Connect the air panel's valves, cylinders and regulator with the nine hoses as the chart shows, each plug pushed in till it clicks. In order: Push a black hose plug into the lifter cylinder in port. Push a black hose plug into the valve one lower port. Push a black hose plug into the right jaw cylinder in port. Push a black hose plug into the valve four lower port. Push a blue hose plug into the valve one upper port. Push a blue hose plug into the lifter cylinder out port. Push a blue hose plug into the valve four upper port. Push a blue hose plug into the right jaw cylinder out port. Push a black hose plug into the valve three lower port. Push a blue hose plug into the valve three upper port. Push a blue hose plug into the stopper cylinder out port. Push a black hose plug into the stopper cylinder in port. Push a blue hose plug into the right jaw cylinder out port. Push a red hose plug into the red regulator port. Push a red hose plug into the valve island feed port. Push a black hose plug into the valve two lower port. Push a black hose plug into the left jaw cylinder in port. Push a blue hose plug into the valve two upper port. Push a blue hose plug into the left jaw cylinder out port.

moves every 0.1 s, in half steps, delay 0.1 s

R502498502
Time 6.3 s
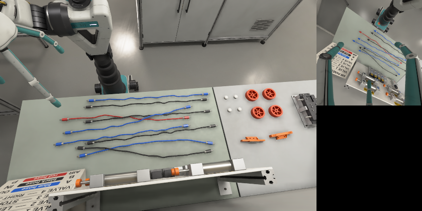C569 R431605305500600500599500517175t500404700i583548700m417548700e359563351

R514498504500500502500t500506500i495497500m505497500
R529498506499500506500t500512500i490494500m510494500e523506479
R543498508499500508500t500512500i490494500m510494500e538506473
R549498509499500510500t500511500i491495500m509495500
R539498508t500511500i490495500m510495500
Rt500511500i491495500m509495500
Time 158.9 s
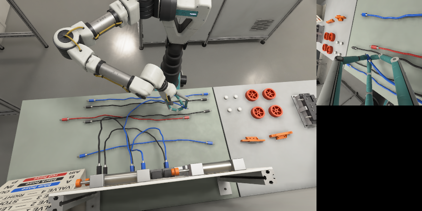C569 R550711331560579486423562518009t500487697i509504698m492505698e423645369

Rt500520493i466483482m535483481
Rt500521492i464483481m536482480
Rt500522492i463482480m537482479
Rt500523491i462482479m539481478
Ri461481478m540480477
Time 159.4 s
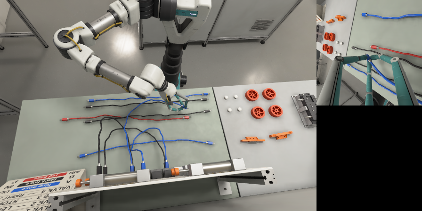C569 R550711331560579486423562518009t500487696i509505698m492505698e423645369

Rt500524490i459480476m541480475
Rt500525489i458480475m542479474
R504498503t500526489i457479474m543479473
Rt500526489i456479473m544478472
Rt500527489i455478472m546477471
R502496500t500528488i453477470m547476469
R493482493498506498500e490490513
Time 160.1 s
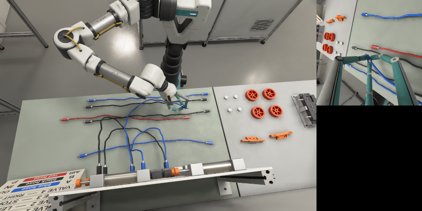C569 R550711331560579486423562518008t500488696i508505698m492505698e423645369

R482464483497514495500
R469434467495526493500
R456410455494536489500i452477469m548476468
R449394446492544487500
R444388441490546486500
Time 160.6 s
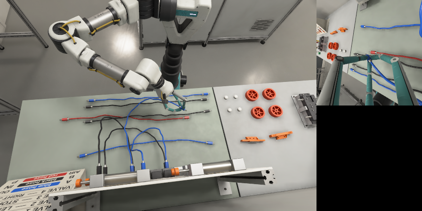C569 R543698323561575473431567529008t500488696i508505698m492505698e417640376

R444386441490546486500e468460554
R444386439490546486500
R446384439490548486500
R447386437490548486500
R447388435490548486500t500527489i451478469m549477468
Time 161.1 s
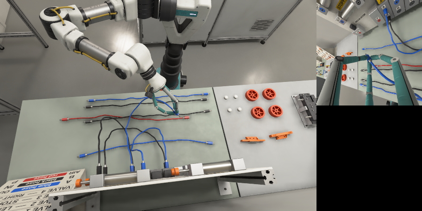C569 R531675309555566449450575544008t500488696i508505698m492505698e412632385

R446390431490548488500e495464519
R438400426489546490500e500466514
R433408423487546490500e498470516
R425422420485546492500
R421434421483546491500
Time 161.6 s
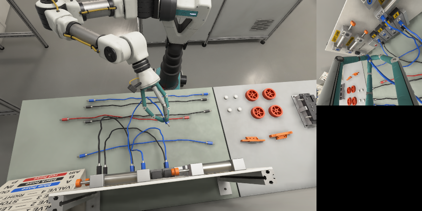C569 R517656293540558429471582550008t500488696i508506698m493506698e412625388

R420448423481546493500
R427462422481546495500t500526490i451478468m549476467
R441480410482542495500
R455496396486538496500e526494459
R476512403490526499500e529498456
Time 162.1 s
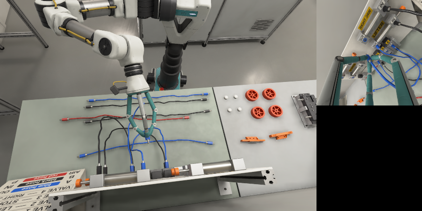C569 R502648274519547414490588546008t500488696i508506698m493506698e414624385

R491516422t500525490i450478467m550477466e526500461
R501512454
hold
R503500492
hold
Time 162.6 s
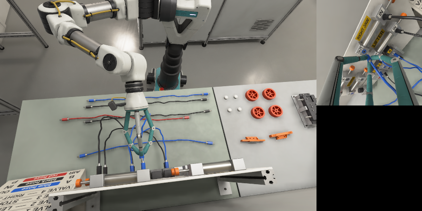C569 R500651263514545412493589545008t500488696i508506698m493506698e418623379

hold
hold
hold
hold
R503498505t500524491
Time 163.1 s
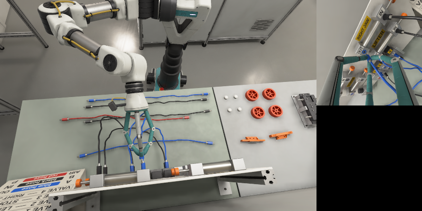C569 R500651263514545412493589544008t500488696i508506698m493506698e418623379

hold
hold
hold
hold
hold
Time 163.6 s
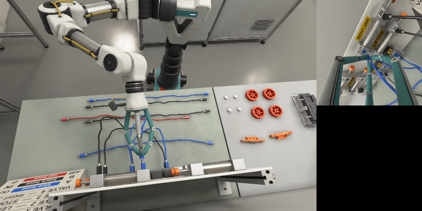C569 R500651263514545412493589544008t500488696i508506698m493506698e418623379

Rt500523491i449478466m551477465
hold
R504496501
R505496497m550478466
R505496491
R506496489500500498500
R506496487
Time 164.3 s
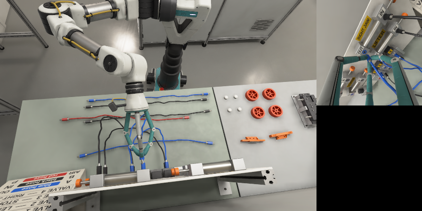C569 R500651262514545412493589545008t500488696i508506698m493506698e419623378

R504496486
R504498486
R504498488
R504498488t500522492i449479466m551478465
R504496486
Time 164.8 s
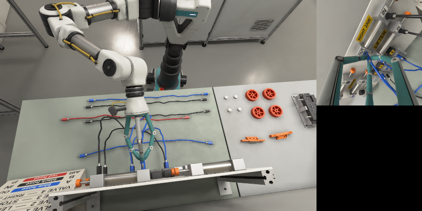C569 R501651259514545412494589545008t500488696i508506698m493506698e420623377

R504496486
R506496487m550479466
R506494487i450479467m550479467
R504494484
R505494482i451480468
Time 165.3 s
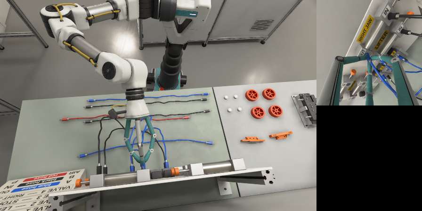C569 R501650257514545412494589545008t500488696i508506698m493506698e421623375

R505496481
R505494481
R506494477
R506494475t500519493i450478468
R506496477t500528486i457471472m543471471
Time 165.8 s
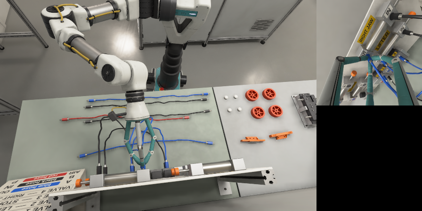C569 R501650255514546412493589545009t500491696i508509697m493509698e422623373

R505496479
hold
hold
hold
R504496486
R503498492
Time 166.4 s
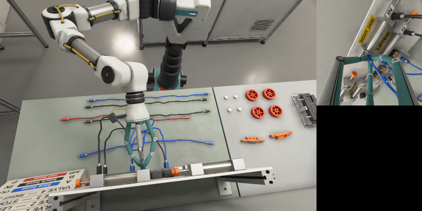C569 R501650254514546412493589545008t500492694i508508698m492508698e423623373

R502500498
R501502504
R501500510
hold
Rt500529486i457474472m544474471
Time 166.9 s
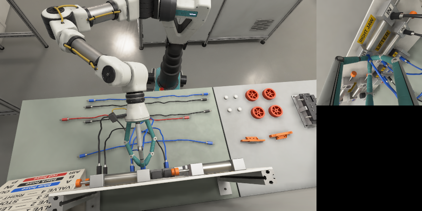C569 R501651254514545412494589545008t500490695i508506698m492506698e422624374

hold
hold
Rt500516494i477487489m524486489
Rt500500501i500500501m500500501
R501496506t500499500i501500500m499500500
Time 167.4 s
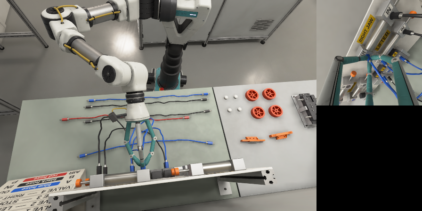C569 R501651255514545412494589545010t500488696i509506698m491506699e422624374

Rt500499499i501501499m499501499e497498504
Rt500499499i501501499m499501499
Rt500498500i502501500
Rt500492502i507504501m492504500
Rt500491503i508504501m492504501
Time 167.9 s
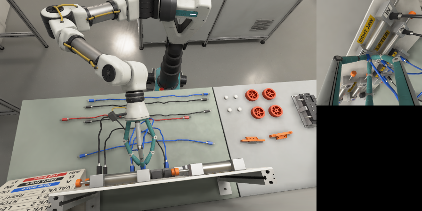C569 R501651255514545412494589545019t500483696i513509698m487509698e421623374

Rt500494503
Ri503501501
R502494514i502500501m499500500
R499488534
R495472562t500499500
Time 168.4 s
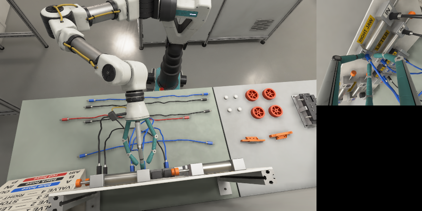C569 R501650257514545412494589545033t500477699i520511700m480511699e421623375

R489446587502502500500e468482550
R479440602508510501500e472470552
R464452604516522500500
R453474596522532499500
R447494585527540498500
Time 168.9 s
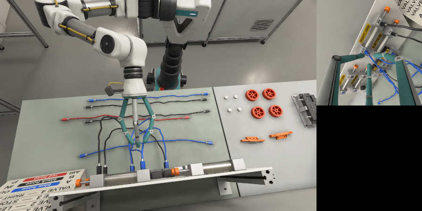C569 R495642275506550414498587550034t500476699i520511700m480511699e416618384

R444506577529542498500
R445512573529544498500
R443520568529542498500
R444526566529542498500
R440534562529542496500e501490506
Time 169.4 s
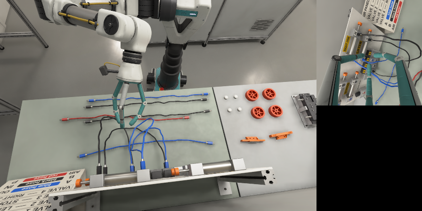C569 R482646290485565426516576563034t500476699i520511700m480511699e417614386

R439544558529544494500
R435552553527544492500
R434560549526544490500
R431564544524544487500
R431564542522544487500
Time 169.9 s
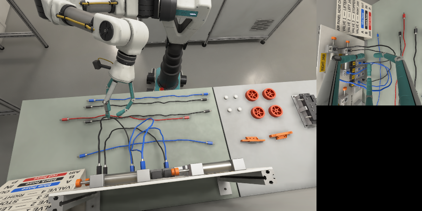C569 R467658301470579446540561568034t500476699i520511700m480511699e415616387

R432562538520544487500
R431560532520544487500
R431562526518544485500
R435562519517544482500
R437564515515544482500e481528521
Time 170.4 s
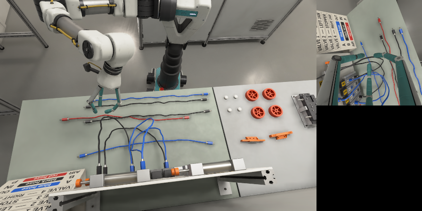C569 R453672309466588468566547559034t500476699i520511700m480511699e411622390

R440564509513544480500e483530518
R441566505511544479500e483532518
R441566501511544479500e484536516
R441568499509544479500e485532516
R441572499509544479500e485534516
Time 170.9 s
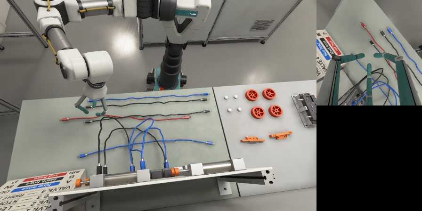C569 R441686311472595485587532539034t500476699i520511700m480511699e409628393

R441580499509544479500
R441592499509540479500
R452596499509532483500
R467584501504520488500
R486560502
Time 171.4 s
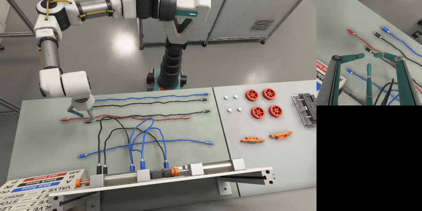C569 R430704311483598497597518517034t500476699i520511700m480511699e407635394

hold
hold
hold
hold
R502498502
hold
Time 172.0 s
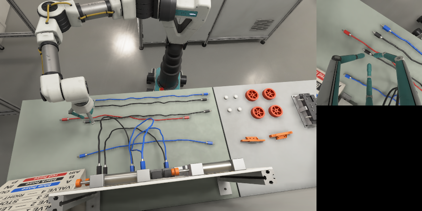C569 R430708311483599497597517515034t500476699i520511700m480511699e406636395

hold
hold
R500498500
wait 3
R504496503
hold
R504498503500500502500t500502500i497499500m502499500
R504508503493502509500t500504500i496498500m503498500
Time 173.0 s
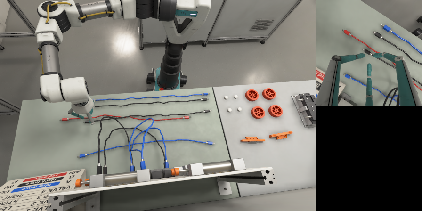C569 R430708311483599497597517515033t500477699i520511700m481511699e406636395

R507520505484502516500
R509532507474504524500t500503499i495497498m505497499
R511538508470504528500t500512496i483490493m516491494
R513542508467504530500t500502500i496498499m503499499
R513544506467502530500t500507499i492496498m508495498
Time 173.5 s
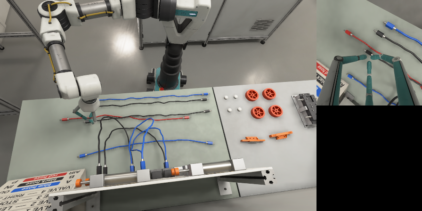C569 R430715311468593483594534509006t500487697i506503695m493504696e405638398

R511546506477502521500t500494503i511506504m491505504
R507544505486500512500i509505503
R503532509
R500518514t500498500e494502513
R499504520m499501500
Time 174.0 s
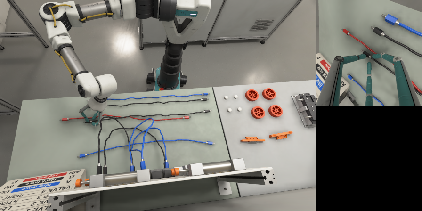C569 R430722311460588473590543505023t500481700i514509699m484509699e404640399

R499498520
R500490514i503502501
R501482506i504502501
R498482498507500495500i504502501
R497486491514498490500i501500500
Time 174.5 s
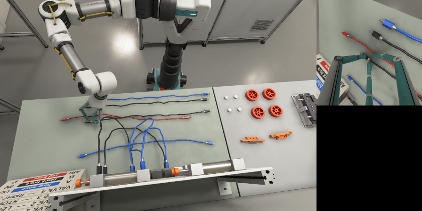C569 R430721313460588474590542505026t500481699i517510700m484509699e404640400

R494492489521498483500
R490496486526498478500i499499500
R488496486528498476500
R488496486528496474500
R490496486524496477500
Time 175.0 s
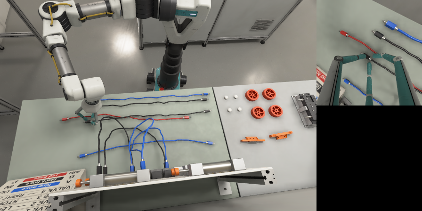C569 R428721311473596489595528512025t500481699i516509700m484510699e405639397

R494496489519496481500
R497502493512498488500
R500508498
R502510500
R502510502
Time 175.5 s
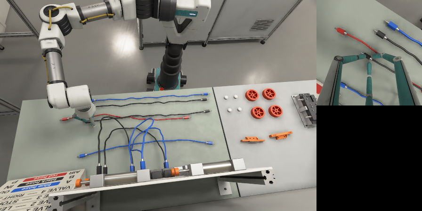C569 R428722310482598498597518516025t500481699i516509700m484510699e406640394

R500508502
R496508501
R492508501
R492508501t500500501
R492510501500500502500
